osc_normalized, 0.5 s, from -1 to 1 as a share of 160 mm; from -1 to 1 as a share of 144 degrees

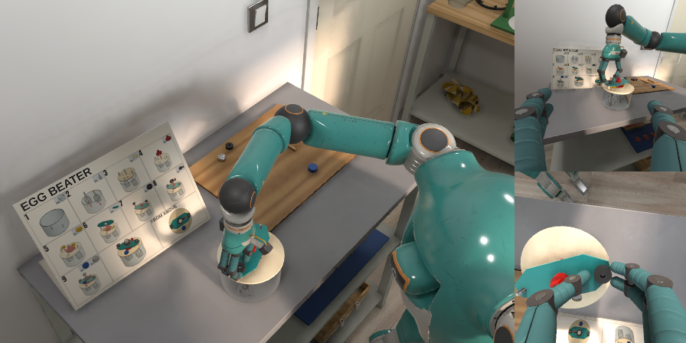R 517 -90 142, 0 0 -100, 65 76 0, 27, tips 0 -22 145, 12 22 146, -12 22 147. L 453 196 197, 36 -93 -7, -93 -37 0, 126, tips 0 75 145, 12 -74 147, -12 -74 147. Base. Camera 574 609 1170, -9 -69 -72, -99 14 0

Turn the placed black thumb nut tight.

[-0.010, 0.015, -0.007, 0.000, 0.000, -0.228, 0.77, 0.000, 0.039, 0.000, 0.000, -0.014, 0.000, 0.000, 0.005, 0.001, 0.000, 0.000, 0.000, 0.000, 0.000, 0.000, -1.00, 0.000, 0.000, 0.000, 0.000, 0.000, 0.000, 0.000, 0.000, 0.000, 0.000, 0.000, 0.000]
